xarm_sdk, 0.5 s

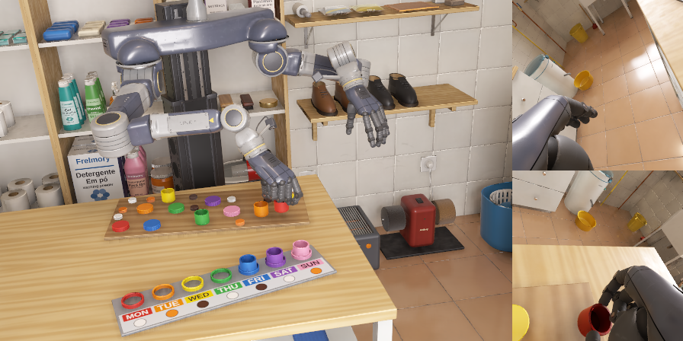R 571 -45 44, 0 0 -100, 92 40 0, 18, tips 17 23 106, 17 69 108, 6 44 69, -9 40 61, -21 40 55. L 463 280 112, 0 0 -100, -100 1 0, 96, tips 15 12 123, 21 -106 124, 4 -106 125, -13 -107 122, -28 -104 102. Base. Camera 1666 -649 691, -82 41 -40, 47 88 -7
right.set_servo_cartesian([570.9, -45.3, 44.1, 180.0, 0.3, 113.3])
right.set_gripper_position(163)
right.move_thumb(17.2, 22.9, 106.5)
right.move_index(17.4, 69.0, 107.8)
right.move_middle(6.3, 43.7, 68.6)
right.move_ring(-9.4, 40.1, 61.2)
right.move_little(-20.5, 39.5, 55.1)
left.set_servo_cartesian([462.7, 279.6, 112.1, 179.8, 0.0, -90.3])
left.set_gripper_position(850)
left.move_thumb(15.1, 12.0, 123.1)
left.move_index(21.1, -105.7, 124.2)
left.move_middle(4.0, -106.2, 125.3)
left.move_ring(-12.5, -106.9, 121.5)
left.move_little(-28.1, -104.4, 102.2)
base.move(0.0, 0.0, 0.0)

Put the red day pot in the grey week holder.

right.set_servo_cartesian([602.8, -150.6, 45.1, 180.1, 0.2, 103.6])
right.set_gripper_position(31)
right.move_thumb(17.4, 28.0, 104.8)
right.move_index(18.3, 61.8, 105.2)
right.move_middle(6.3, 44.7, 62.7)
right.move_ring(-9.5, 40.0, 57.5)
right.move_little(-21.2, 40.7, 51.2)
left.set_servo_cartesian([462.9, 278.8, 112.4, 179.8, 0.1, -90.3])
